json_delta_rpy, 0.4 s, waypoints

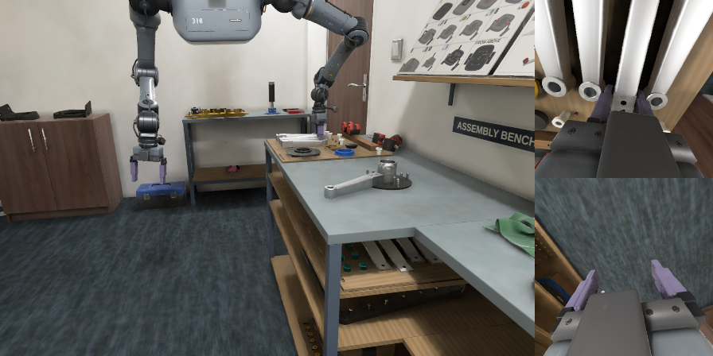R 171 -295 -10, 4 -11 -99, -21 -97 10, 94. L -222 470 31, 0 0 -100, -100 3 0, 40. Base. Camera 1425 -28 363, -94 13 -30, 15 99 -3

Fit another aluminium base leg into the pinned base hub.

{"right": {"position": {"x": 0.3, "y": 0.1, "z": 1.0}, "rotation": {"roll": 0.4, "pitch": 0.0, "yaw": 0.0}}, "left": {"position": {"x": -0.2, "y": -1.0, "z": 0.0}, "rotation": {"roll": -0.2, "pitch": -0.1, "yaw": 0.6}, "grip": 0.00}, "base": {"forward": -0.1, "left": 0.3, "turn_left": 0.0}}
